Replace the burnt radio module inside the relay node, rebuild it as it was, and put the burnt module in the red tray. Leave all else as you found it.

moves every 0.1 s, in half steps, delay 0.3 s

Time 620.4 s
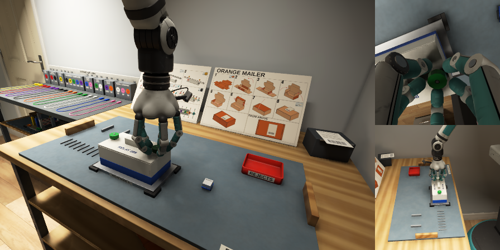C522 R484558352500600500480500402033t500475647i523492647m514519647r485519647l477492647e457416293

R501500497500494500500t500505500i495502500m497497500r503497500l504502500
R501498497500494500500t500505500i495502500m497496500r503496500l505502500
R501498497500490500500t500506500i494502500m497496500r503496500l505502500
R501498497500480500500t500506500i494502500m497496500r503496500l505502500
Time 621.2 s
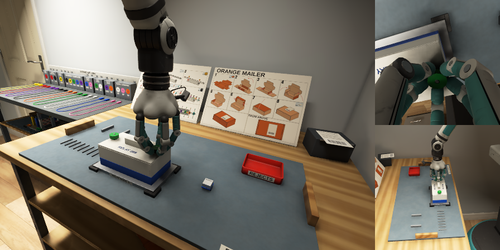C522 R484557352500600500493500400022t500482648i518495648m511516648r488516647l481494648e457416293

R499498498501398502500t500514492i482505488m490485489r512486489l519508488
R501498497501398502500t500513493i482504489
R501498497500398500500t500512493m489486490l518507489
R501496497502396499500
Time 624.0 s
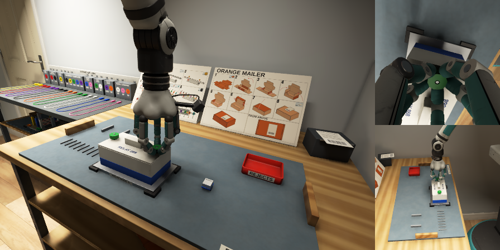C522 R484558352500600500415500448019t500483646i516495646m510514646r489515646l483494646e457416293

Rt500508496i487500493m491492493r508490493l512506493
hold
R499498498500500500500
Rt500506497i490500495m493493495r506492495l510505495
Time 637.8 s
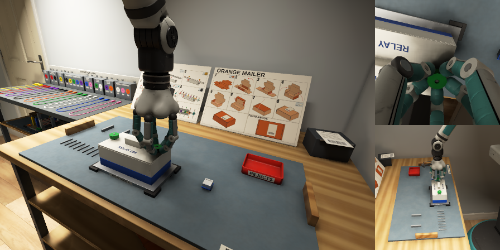C522 R484557352500600500548500412021t500482646i517494646m510515646r488515646l483494647e457416293

R501498497500398500500
R501498497500398500500
R501498497500398500500
R501498497500398500500
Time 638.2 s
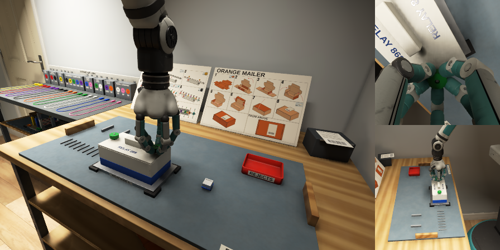C522 R484557352500600500596500471019t500482646i516494646m510514646r489515646l483494647e457416293

R501498497500398500500
R501498497500396500500
R501498497500396500500
R501498497500398500500
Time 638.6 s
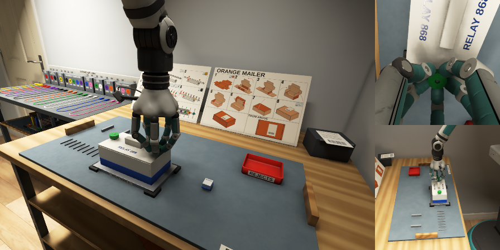C522 R484557352500600500589500546019t500482646i516494646m510514646r489515646l484494647e457416293

R501498497500398500500
R502498499500398500500
R502498499500398500500i485507491m490485490r510484490
R502498499500398500500
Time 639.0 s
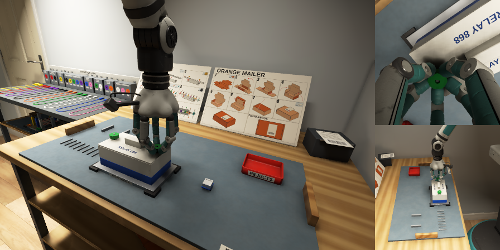C522 R484557352500600500530500595019t500482646i516494646m510514646r489515646l484494647e457416293

R501500497500398500500
R501498497500396500500
R501498497500396500500
R499500498500398500500
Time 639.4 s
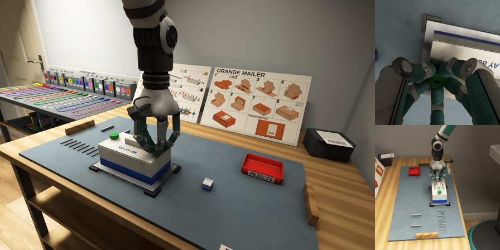C522 R484557352500600500455500589019t500482646i517494646m510514646r489515646l484494647e457416293

R499500498500398500500
R501498497500398500500
R501498497501398502500
R501500497501398502500
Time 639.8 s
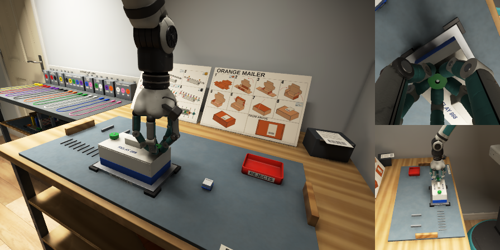C522 R484557352500600500405500531019t500483646i517495646m510514646r489515646l484494647e457416293

R499498498502402499500
R499498498502420499500
R501498497500442500500
R501496497500468500500
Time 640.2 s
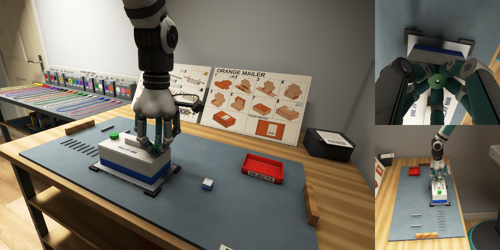C522 R484557352500600500410500456019t500483646i517495646m510514646r489515646l484494647e457416293

R499492498
Rt500512494i488507493m491486492r510487492l517505491
Rt500510495i491506495m493489493r508489493l514504492
R501498497m492488493
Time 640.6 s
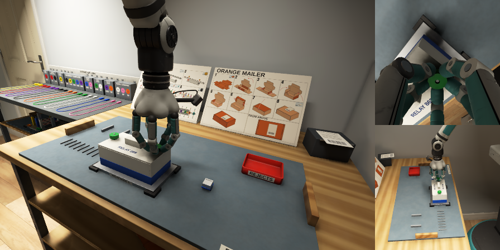C522 R484557352500600500439500421019t500483646i517495646m510514646r489515646l484494647e457416292

Rr508488493
hold
R501492497
R501484497
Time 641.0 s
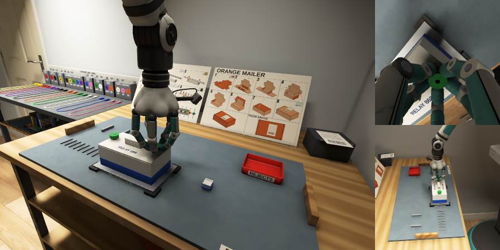C522 R484556352500600500439500421020t500483646i517495646m510515647r489515647l484495647e457416292

R499474498
R499466498500502500500
R503468501500510500500
R505478507500522500500
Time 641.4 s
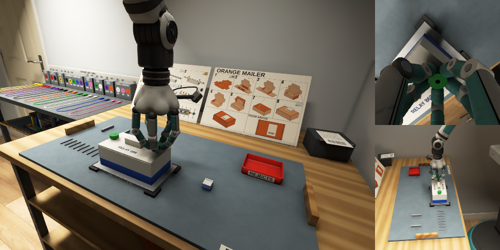C522 R484555352500600500439500421020t500483646i517495646m510515647r489515647l484495647e456415291

R511486517500542500500
R514492527500562500500
R517500532500582500500t501511494i490505494m491487491r509487492l515504492
R518508536500594500500t501512494i488506493m490485490r510486491l516505491
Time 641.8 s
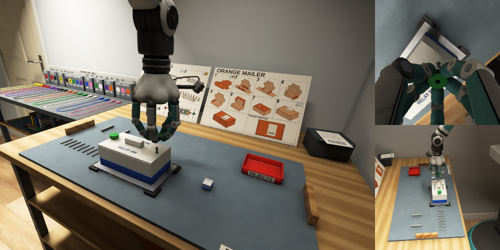C522 R485549353500600500432500426020t500483646i517495646m510515647r489515647l484495647e455413288

R521512539500598500500t501513493i486506492m489484489r511484490l518506490
R521516539500600500500t501514492i485507491m489483488r511484488l519506488
R521520539502602499500t501514492
R521524539502602499500r511484489l519506489
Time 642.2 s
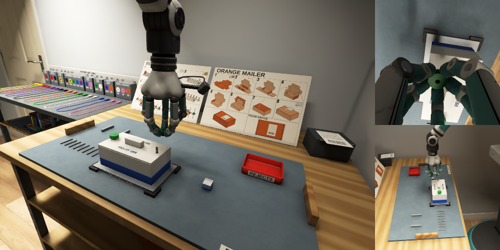C522 R488549360500600500403500476020t500483646i517495646m510515647r489515647l484495647e457416293

R521530539502600499500
R519538540500600500500
R519542540500600500500
R521542539502600499500
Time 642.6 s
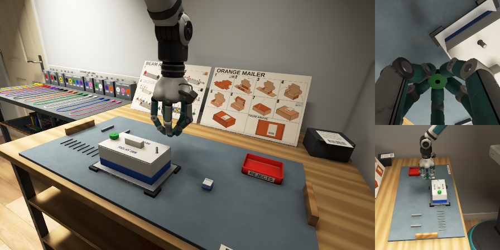C522 R493553369500600500413500550019t500483646i517495646m510515646r489515646l484495647e460424300

R521540537502600499500
R518540536502596499500
R517536532502582499500
R514532525502564499500
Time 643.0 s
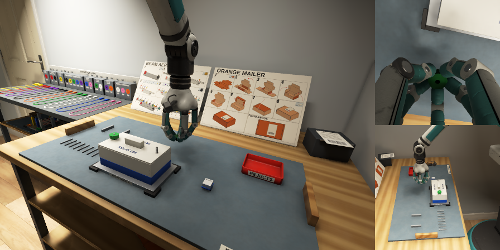C522 R497563379500600499472501596019t500483646i517495646m510515646r489515646l484495647e464435307

R509526514502542499500
R504522505502522499500
R500520500t501512494i489506494m491486491r509486492l516505491
R499520498t501510495i492506496m492488493r507489494l514504493
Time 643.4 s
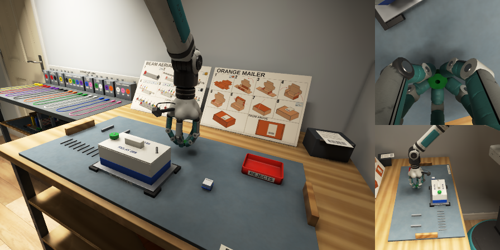C522 R501571386500600500533500594019t500483646i517495646m510515646r489515646l484495647e467446313

R500514500501500502500t501510495r508488493
R502506499t501510494i491506495m492487492l514504492
R501502497t501510494
hold
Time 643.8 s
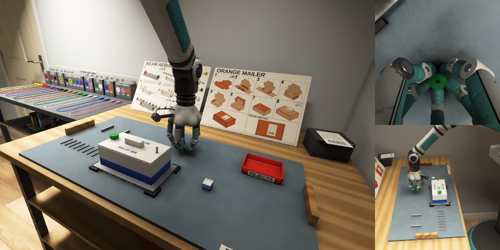C522 R501576387501600500542500591020t500483646i517495646m510515647r489515647l483495647e467450315

hold
hold
hold
R499500496
Rt501510495m491487491
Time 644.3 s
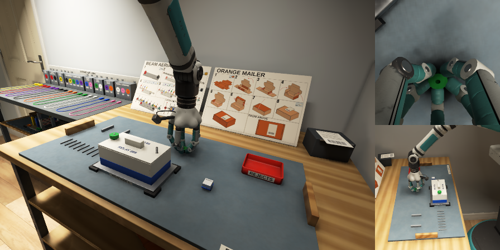C522 R501577387500600500542500591020t500483646i517495646m510515647r489515647l484495647e468451315

Rt501510495i490505494m490486491r509487492
R499500498t501512494i488506493m490485489r510485490l516505490
Rt501513493i487506492m489483488r511484489l518505489
Rt501510495i489505494m491487492r509487492l515504492
R499500498t500504498i496502498m497496498r503496498l505502498
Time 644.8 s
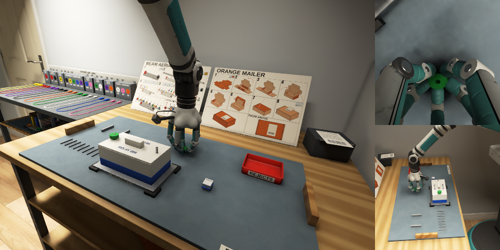C522 R501578387500600500542500591020t500483646i517495646m510515647r489515647l484495647e468451315

R499502498t500499500i501500500m500501500r500501500l499500500
Rm501501500r500501500
Rt500499500i501500500r500501500
Ri501500500m501501500r500501500l499500500
R499498498t500497500i503499500m502502500r498502500l497499500
R499492498t500493500i506498500m504505500r496505500l493498500
R499484498t500494500i505498500m504504500
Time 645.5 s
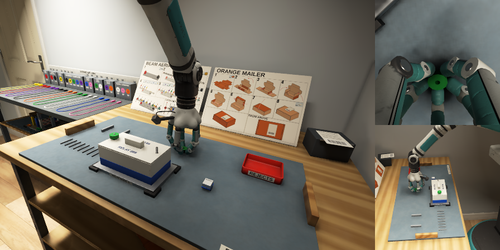C522 R501578387500600500542500591024t500481647i518495646m511517647r488517647l482494647e468451315

R501470497t500497500r498502500l496499500
R501460497l499499500
R497458497500504500500
R487462494500512500500
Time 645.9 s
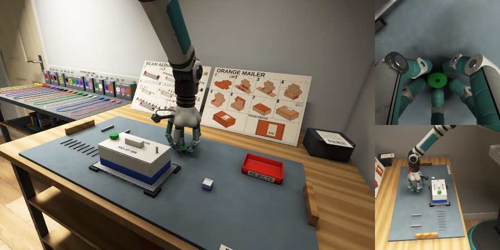C522 R501576387500600500542500591035t500475647i523493646m514521647r485521647l476492647e468450315

R470462488500530500500m500499500
R452458480500550500500
R434450472500568500500
R419446467500582500500
